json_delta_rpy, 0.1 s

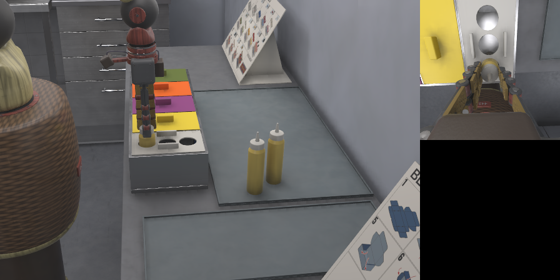R 375 -27 154, 1 0 -100, 4 -100 0, 32. Base. Camera 424 -1225 749, 8 88 -47, 100 -8 1

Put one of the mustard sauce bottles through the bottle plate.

{"arm": {"grip": 0.37}}
